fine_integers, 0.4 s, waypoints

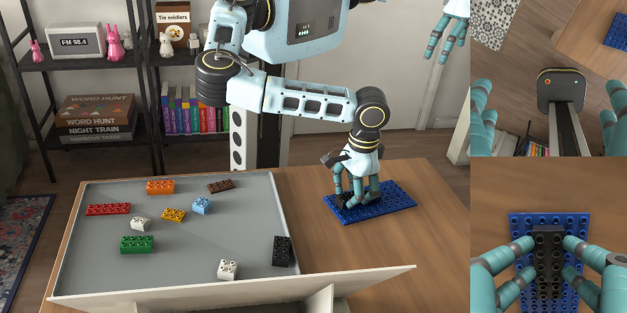R 497 -215 39, -1 0 -100, -97 26 1, 27, tips 19 -22 130, 19 21 130, -19 21 131, -19 -21 131. L 454 115 287, 0 0 -100, 0 -100 0, 112, tips 19 66 131, 19 -66 131, -19 -66 131, -19 66 131. Base. Camera 938 -831 655, -67 46 -58, 57 82 -1
49701,-21506,3944,19038,-24893,-92,2659,1868,-2151,12999,1857,2128,13049,-1857,2118,13063,-1857,-2138,13069,45356,11492,28733,-31409,0,31,11170,1859,6611,13104,1857,-6610,13103,-1857,-6609,13103,-1857,6615,13101,0,0,0

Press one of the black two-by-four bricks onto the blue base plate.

49788,-21013,3679,18926,-24971,-107,1195,1869,-1429,12796,1857,787,12627,-1857,715,12632,-1857,-574,12574,45365,11501,28726,-31401,0,29,11170,1859,6611,13104,1857,-6610,13103,-1857,-6609,13103,-1857,6615,13101,-6,16,2
